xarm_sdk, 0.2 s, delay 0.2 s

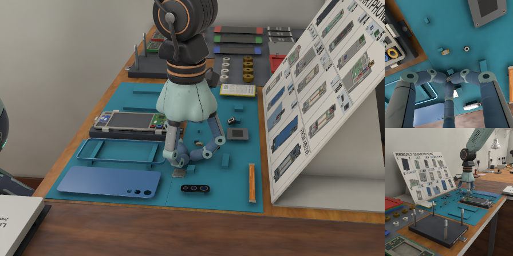R 475 -147 1, 0 0 -100, 62 -79 0, 9, tips 0 -14 132, 10 6 131, -10 7 132. Base. Camera 559 -768 399, -11 87 -47, 99 12 0
arm.set_servo_cartesian([474.8, -147.3, 0.8, 179.9, 0.2, 38.0])
arm.set_gripper_position(57)
arm.move_thumb(0.0, -13.9, 131.8)
arm.move_index(10.3, 6.1, 131.3)
arm.move_middle(-10.3, 6.6, 131.6)
base.move(0.0, 0.0, 0.0)

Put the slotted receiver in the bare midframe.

arm.set_servo_cartesian([474.9, -147.3, 11.2, 179.9, 0.2, 38.0])
arm.set_gripper_position(39)
arm.move_thumb(0.0, -12.8, 131.0)
arm.move_index(9.6, 5.7, 131.0)
arm.move_middle(-9.1, 5.5, 130.8)
base.move(0.1, 0.0, 0.0)
